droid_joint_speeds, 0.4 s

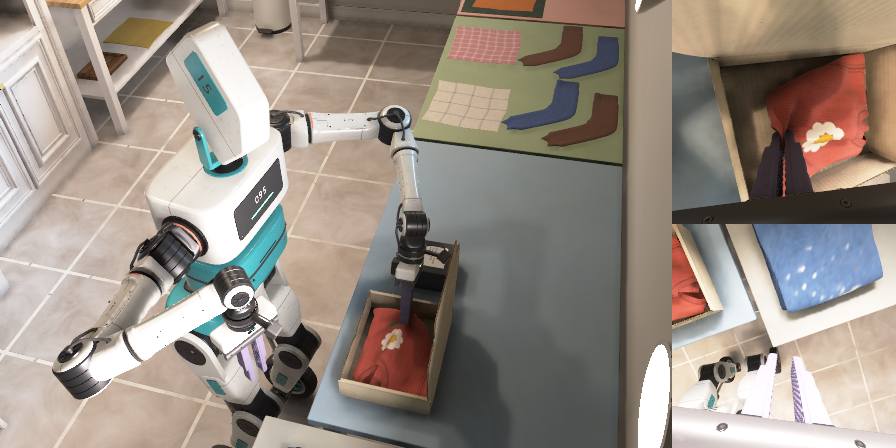R joints 132 81 -108 131 -70 103 71, 301 -329 277, 0 0 -100, -34 -94 0, 20. L joints 85 36 -104 97 -88 53 -114, 475 69 62, 6 -37 -93, 13 -92 37, 4. Torso joints 375. Base. Camera 868 -948 1452, -35 63 -69, 90 43 -7

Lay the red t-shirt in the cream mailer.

[0.00, 0.00, 0.00, 0.00, 0.00, 0.00, 0.00, 0.84, -0.05, 0.04, -0.02, -0.01, -0.03, -0.04, -0.04, 1.00, 0.000, 0.000, 0.000, 0.000]
